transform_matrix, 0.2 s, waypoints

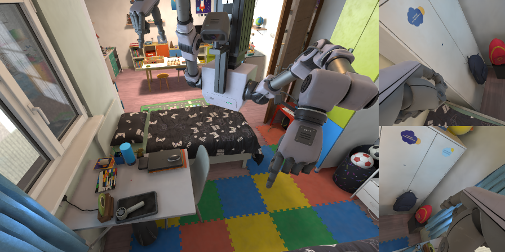R 514 -70 1064, 0 0 -100, 100 0 0, 72, tips 15 -12 123, 26 105 125, 5 44 74, -11 40 66, -27 38 60. L 593 425 801, 0 0 -100, -100 0 0, 0, tips 34 -80 94, 26 -110 123, 5 -40 66, -11 -36 65, -26 -35 61. Base. Camera 955 409 1178, -63 -48 -61, -58 81 -5
right matrix: 0.000 1.000 0.001 0.514 1.000 0.000 0.000 -0.070 0.000 0.001 -1.000 1.064; gripper: 0.072; thumb: 0.015 -0.012 0.123; index: 0.026 0.105 0.125; middle: 0.005 0.044 0.074; ring: -0.011 0.040 0.066; little: -0.027 0.038 0.060
left matrix: 0.000 -1.000 0.000 0.593 -1.000 0.000 0.000 0.425 0.000 0.000 -1.000 0.801; gripper: 0.000; thumb: 0.034 -0.080 0.094; index: 0.026 -0.110 0.123; middle: 0.005 -0.040 0.066; ring: -0.011 -0.036 0.065; little: -0.026 -0.035 0.061
base: 0.000 0.000 0.000

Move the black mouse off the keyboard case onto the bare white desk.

right matrix: 0.000 1.000 0.000 0.514 1.000 0.000 0.000 -0.070 0.000 0.000 -1.000 1.064; gripper: 0.071; index: 0.026 0.104 0.124; middle: 0.005 0.043 0.075; ring: -0.011 0.039 0.067
left thumb: 0.032 -0.078 0.095; index: 0.027 -0.110 0.122; middle: 0.005 -0.040 0.064; ring: -0.011 -0.037 0.059; little: -0.026 -0.035 0.055
